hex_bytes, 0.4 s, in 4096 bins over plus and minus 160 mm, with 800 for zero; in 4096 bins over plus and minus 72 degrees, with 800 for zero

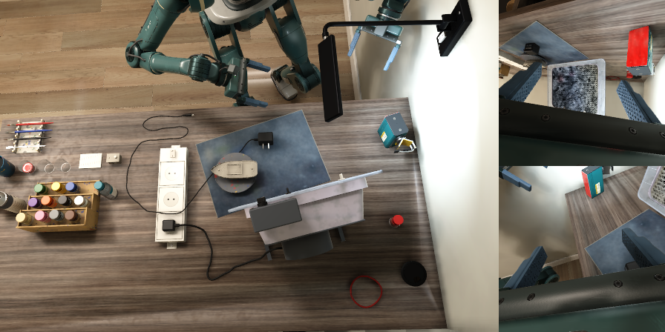R -33 1081 624, 89 46 -5, -8 5 -100, 110. L 295 1099 717, -35 66 -66, 87 -2 -49, 110. Base. Camera 2039, -7 94 32, 100 7 0

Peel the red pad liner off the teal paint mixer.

8008008008008008000008008008008008008000009DC6DA805
